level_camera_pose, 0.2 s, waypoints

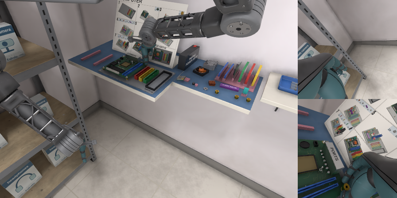R -15 451 845, 1 100 0, -6 0 100, 14, tips 14 32 124, 23 61 125, 6 61 124, -10 40 64. L -306 732 498, 0 100 -1, 34 -1 -94, 96, tips 15 12 123, 21 -106 124, 4 -106 125, -13 -107 122. Camera 1364, 0 64 77, 100 0 0
R496613461501600500494500600014t500500500i500500500m500500500r500500500 L423683374500600499534499406096t500500500i500500500m500500500r500500500

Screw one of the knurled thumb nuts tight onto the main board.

R496612461500600500454500589014t501498501i501497501m500498502r500500502 L423683375
